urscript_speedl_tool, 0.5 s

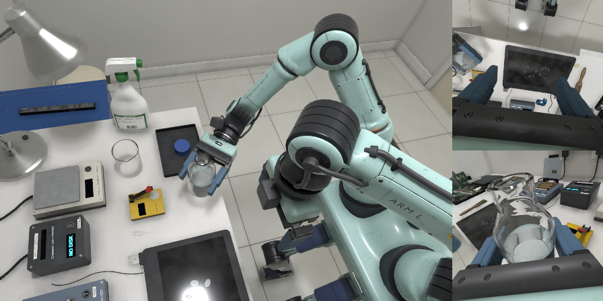R -6 686 361, -48 22 -85, -87 0 49, 73. L 132 487 202, 0 100 0, 27 0 -96, 94. Camera 814, 8 83 56, 100 -10 0

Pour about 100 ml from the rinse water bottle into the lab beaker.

speedl(in_tool([0.001, 0.000, 0.000, 0.00, 0.00, 0.00]), a=5) # right
rq_move(84) # right
speedl(in_tool([0.000, 0.000, 0.000, 0.00, 0.00, 0.00]), a=5) # left
rq_move(0) # left
